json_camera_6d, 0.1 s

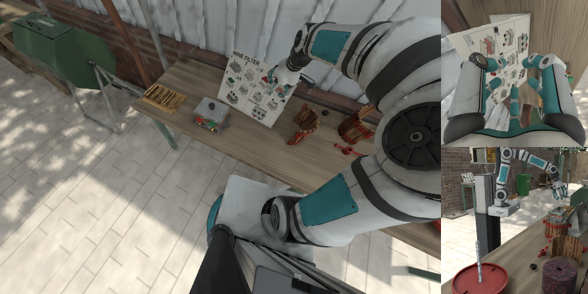R 257 -269 654, 2 10 99, -100 -6 3, 56, tips 0 -36 146, 34 -11 146, 21 29 147, -21 29 146, -34 -11 146. Base. Camera 778, 0 -43 -90
{"arm": {"position": [0.257, -0.269, 0.654], "rotation": [-0.065, 0.993, -0.100, -0.998, -0.063, 0.030], "gripper": 0.056, "thumb": [0.000, -0.036, 0.146], "index": [0.034, -0.011, 0.146], "middle": [0.021, 0.029, 0.147], "ring": [-0.021, 0.029, 0.146], "little": [-0.034, -0.011, 0.146]}, "base": [0.000, 0.000, 0.000]}

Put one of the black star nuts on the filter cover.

{"arm": {"position": [0.311, -0.271, 0.651], "rotation": [-0.182, 0.979, -0.096, -0.982, -0.175, 0.075], "gripper": 0.056, "thumb": [0.000, -0.036, 0.146], "index": [0.034, -0.011, 0.146], "middle": [0.021, 0.029, 0.147], "ring": [-0.021, 0.029, 0.147], "little": [-0.034, -0.011, 0.147]}, "base": [0.000, 0.000, 0.000]}
